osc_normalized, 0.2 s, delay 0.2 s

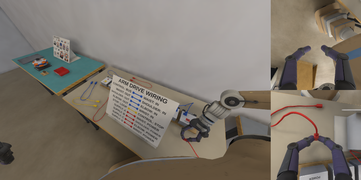R 152 -354 912, -15 48 -87, 78 59 19, 6, tips 0 -11 145, 0 12 146. L 213 262 1236, -22 3 -98, -30 -95 4, 28, tips 0 23 146, 0 -22 147. Base. Head -18 46. Camera 91 -26 1487, 66 -21 -72, -31 -95 0

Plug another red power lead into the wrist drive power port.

[0.194, -0.214, 0.091, 0.171, 0.100, -0.444, 1.00, 0.000, 0.000, 0.000, 0.000, 0.000, 0.000, 0.000, 0.000, 0.000, 0.000, 0.000, 0.000, 0.54, 0.000, 0.000, 0.000, 0.000, 0.000, 0.000, 0.000, 0.000, 0.000, 0.000, 0.000]
